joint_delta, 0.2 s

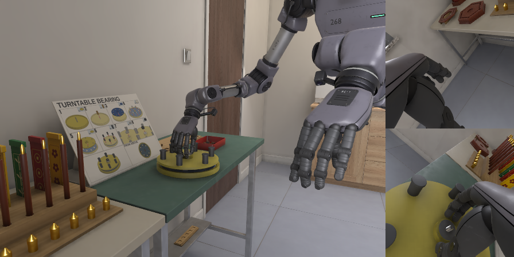R joints -9 33 95 51 -52 -32, 421 -413 62, 1 0 -100, 89 45 0, 45, tips 15 18 124, 23 78 126, 5 80 126, -13 73 122, -34 74 109. L joints 23 -11 88 -12 -74 0, 603 194 204, 0 0 -100, -100 0 0, 96, tips 15 12 123, 26 -105 124, 5 -106 125, -16 -106 122, -40 -102 103. Torso joints 573. Base. Camera 1047 419 360, -60 -78 -19, -79 61 1

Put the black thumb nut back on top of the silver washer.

R485528544503488539498t500500500i500499500m500497500r500502500l500501500 B500500500
